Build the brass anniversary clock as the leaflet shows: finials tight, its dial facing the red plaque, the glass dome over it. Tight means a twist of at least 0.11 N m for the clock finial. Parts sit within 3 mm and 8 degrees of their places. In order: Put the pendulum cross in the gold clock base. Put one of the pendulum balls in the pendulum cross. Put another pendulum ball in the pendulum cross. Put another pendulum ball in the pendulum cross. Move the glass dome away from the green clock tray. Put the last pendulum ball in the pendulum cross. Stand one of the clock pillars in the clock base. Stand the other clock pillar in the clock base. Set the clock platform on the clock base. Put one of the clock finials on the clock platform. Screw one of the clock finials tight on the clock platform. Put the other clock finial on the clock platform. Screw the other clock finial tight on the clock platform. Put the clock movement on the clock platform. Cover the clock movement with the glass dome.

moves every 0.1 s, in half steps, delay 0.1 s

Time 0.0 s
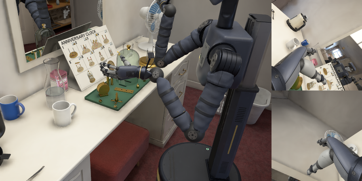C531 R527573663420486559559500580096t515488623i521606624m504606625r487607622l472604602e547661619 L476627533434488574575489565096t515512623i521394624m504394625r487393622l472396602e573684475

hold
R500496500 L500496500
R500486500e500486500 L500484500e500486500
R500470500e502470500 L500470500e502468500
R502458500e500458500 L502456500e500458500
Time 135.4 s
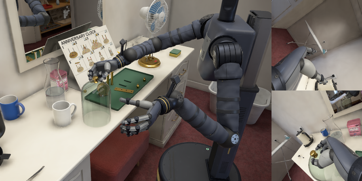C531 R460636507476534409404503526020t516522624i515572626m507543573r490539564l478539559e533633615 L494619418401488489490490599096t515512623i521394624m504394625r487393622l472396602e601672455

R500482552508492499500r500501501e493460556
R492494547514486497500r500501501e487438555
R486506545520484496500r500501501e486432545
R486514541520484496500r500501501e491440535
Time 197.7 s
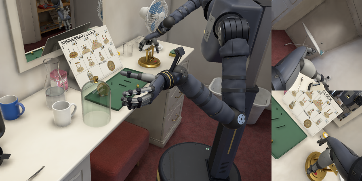C531 R529657648499600501402499521096t516489623i523603625m506604626r490540566l478539559e613576687 L494594418401488489490490599096t515512623i521394624m504394625r487393622l472396602e601647455

R499502490500496500500t499508501i501492500m500491500
R496506476500492500500t500517502i500488501m500488500
R493510461500486500500t500516501i500487500m500488500
R492512451500478500500t500512500i500489500m500488500
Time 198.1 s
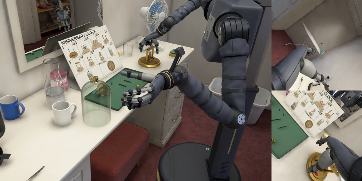C531 R528658643499600501401499515076t515502625i523593626m506594625r490540566l478539559e609577687 L494594418401488489490490599096t515512623i521394624m504394625r487393622l472396602e601647455

R492514447498472500500t500510500i500489500m500488500
R492516447498466500500t500513500i500488500m500488500
R492518449500464500500t500513500i500489500m500488500
R492520449500462500500t500510500i500488500m500488500
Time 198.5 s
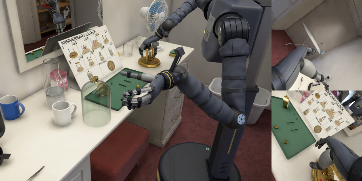C531 R526661633499600500400499495052t515514625i523580626m506582625r490540566l478539559e602579687 L494594418401488489490490599096t515512623i521394624m504394625r487393622l472396602e601647455

R492520451500462500500t500509500i500488500m500488500
R494520453500462500500t500502500i500499500m500496500
R494520453498462500500t501509498i500495499m500495499r500500499
R492522453498464500500t500502500i500496500m500496500r501500500
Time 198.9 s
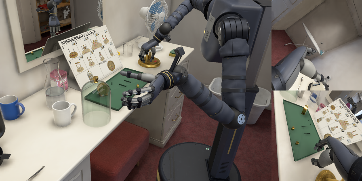C531 R525666621500600500407500463032t515524624i524571625m506570625r490540566l478539559e594582685 L494594418401488489490490599096t515512623i521394624m504394625r487393622l472396602e601647455

R492522451498464500500t500504500i500495500r500500501e451506490
R492524451500464500500t500504499m500498499r500501500
R492524453500468500500t501519495i499492498m500491497r500500498l501500498
R494526455500472500500t500503499i500497499m500498499r500500499l501500500
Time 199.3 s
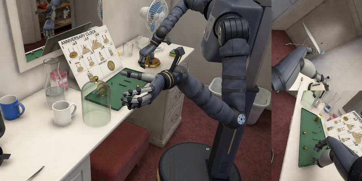C531 R523671611500600500420500440018t516532623i523565625m506564624r490541566l479539559e583584683 L494594418401488489490490599096t515512623i521394624m504394625r487393622l472396602e601647455

R495524459500476500500t500507498i499495498m500495499r500500498l500500499
R495520461498484500500t499490503i501505501m500505502r500500501l500500502
R496514472498492500500
R499508488500496500500
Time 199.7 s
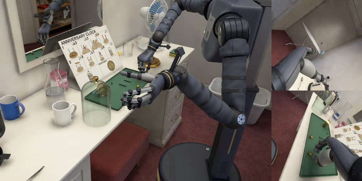C531 R522675603500600499428500430015t515533623i523563624m506563624r490540565l479539559e575587679 L494594418401488489490490599096t515512623i521394624m504394625r487393622l472396602e601647455

hold
hold
R500514500
R498530500500502500500
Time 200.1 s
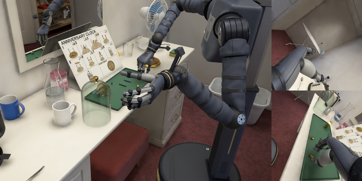C531 R522677603500600500429500430023t515528624i524566625m506566625r490540566l479539560e574588679 L494594418401488489490490599096t515512623i521394624m504394625r487393622l472396602e601647455

R498538500
R500536500
R500528500
R500520500
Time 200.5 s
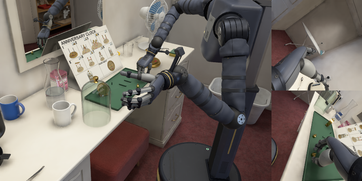C531 R522684602500600500428500430023t515528624i524566625m506566625r490540566l479539560e573593677 L494594418401488489490490599096t515512623i521394624m504394625r487393622l472396602e601647455

R500512502
hold
R500500500
Rt500505500i500496500m500496500
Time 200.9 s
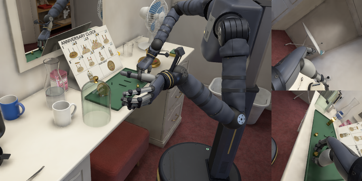C531 R522686603500600500428500430023t515528624i524566625m506566625r490540566l479539560e573594677 L494594418401488489490490599096t515512623i521394624m504394625r487393622l472396602e601647455

Rt500506500m500495500
Ri500495500m500495500
Rt500505500i500495500m500495500
Rt500505500i500495500m500495500
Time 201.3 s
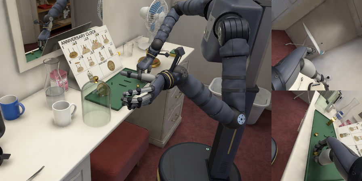C531 R522686603500600500428500430013t515533625i524561625m506561625r490540566l479539560e573594677 L494594418401488489490490599096t515512623i521394624m504394625r487393622l472396602e601647455

Rt500506500i500495500m500495500
Rt500501499i500495500m500500499
R500498500t500506498i499499499m500497498
R500496500t501510497i499498499m500496498r500500499l500500498
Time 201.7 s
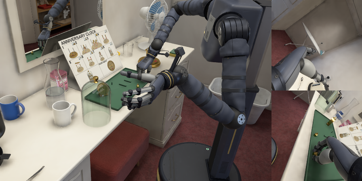C531 R522686603500600500428500430010t515533625i524557626m506559625r490540566l479539560e573593677 L494594418401488489490490599096t515512623i521394624m504394625r487393622l472396602e601647455

R500488500t501512496i499497498m500494498r500500497
R500482500t501509498m500495499l501500497
R500478500m500495498r500500497
R500478500r500500497l501500498
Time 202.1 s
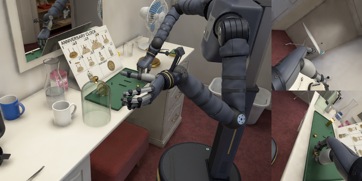C531 R521682603500600500428500430009t515535625i524558625m506559626r490540563l479539557e574591678 L494594418401488489490490599096t515512623i521394624m504394625r487393622l472396602e601647455

R500486500r500500497l500500498
hold
Rt501509497r500501497l500500498
Rl500501498
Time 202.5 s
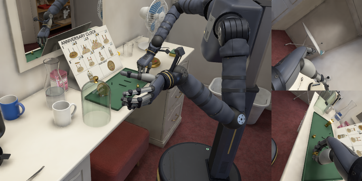C531 R521681603500600500428500430008t515535625i524558625m507559626r491540559l479540554e574590678 L494594418401488489490490599096t515512623i521394624m504394625r487393622l472396602e601647455

R502498502l500501498
R503490516500502500500r499501498l500501498
R507480535500504500500m499495498e525472516
R512470553500508500500l500501498e544464524
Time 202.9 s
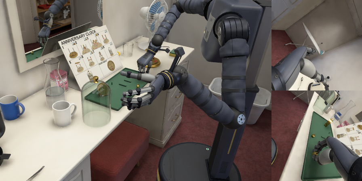C531 R522679606500600500427500431008t515535625i524558625m506559626r490541557l478541552e577588680 L494594418401488489490490599096t515512623i521394624m504394625r487393622l472396602e601647455

R515462565500514502500t502510498i499496499m500494498r500501499e564464527
R517454578500522502500e584462529
R519446586500526500500i498495499r500502499
R521444588500528500500
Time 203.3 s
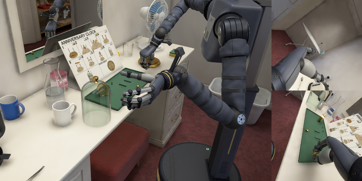C531 R526667625499600500416499445008t516535625i524558626m507558626r490543556l478542551e594579686 L494594418401488489490490599096t515512623i521394624m504394625r487393622l472396602e601647455

R523444588500532502500t500511496i498494498m499494497
R522446592502534502500
R520450594502532502500
R520456594502532500500
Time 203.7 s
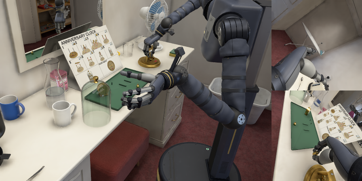C531 R531656645497600501406497467008t515535625i523558625m506558625r490543556l478542551e618575686 L494594418401488489490490599096t515512623i521394624m504394625r487393622l472396602e601647455

R522462596502532500500
R520472596502530502500e572498480
R520482596502528502500e558502483
R516490594502524500500e539500487
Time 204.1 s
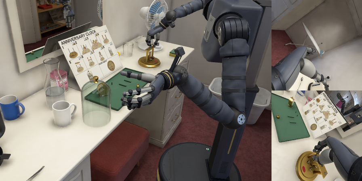C531 R535651663496600502401496487008t515535625i523558625m506558625r490543556l478542551e633575683 L494594418401488489490490599096t515512623i521394624m504394625r487393622l472396602e601647455

R515498588502520500500e529496490
R514504575500514500500e519498494
R511506563500508500500
R506514543502504500500
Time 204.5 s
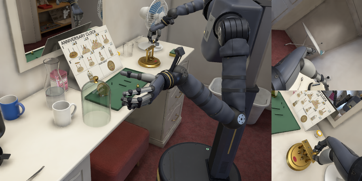C531 R538651680496600503400496497008t515535625i523558625m506558625r490543556l478542551e638574681 L494594418401488489490490599096t515512623i521394624m504394625r487393622l472396602e601647455

R504520522
R501514508
hold
hold
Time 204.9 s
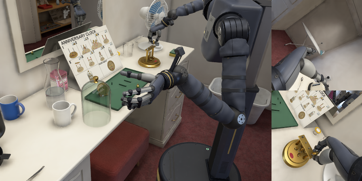C531 R538654683496600504400496498008t515535625i523558625m506558625r490543556l478542551e637574681 L494594418401488489490490599096t515512623i521394624m504394625r487393622l472396602e601647455

hold
hold
R500504500498500502500
R500506500496500502500
R500506498496500502500
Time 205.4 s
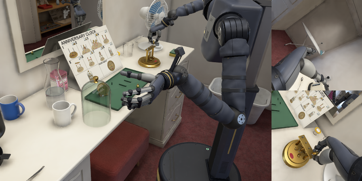C531 R538655683495600502400496498008t515535625i523558625m506558625r490543556l478542551e637574681 L494594418401488489490490599096t515512623i521394624m504394625r487393622l472396602e601647455

R500506498
R500506500498500500500
R500506500
R500506500
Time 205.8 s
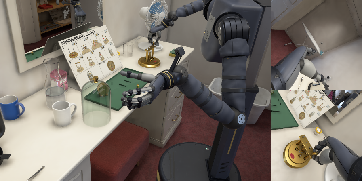C531 R538656683495600500400495498008t515535625i523558625m506558625r490543556l478542551e636574682 L494594418401488489490490599096t515512623i521394624m504394625r487393622l472396602e601647455

R500508500
R500508500
hold
R500502500
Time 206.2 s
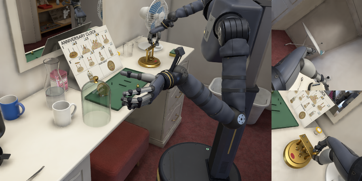C531 R538657683495600500400495498008t515535625i523558625m506558625r490543556l478542551e635574682 L494594418401488489490490599096t515512623i521394624m504394625r487393622l472396602e601647455

hold
Rt500510497m500495498
hold
R500502500500500498500t500512496i499493497
R500500500499500492500t501513496m500494498
R500500500499512492500e496504500
R500500500498532496500m500493497
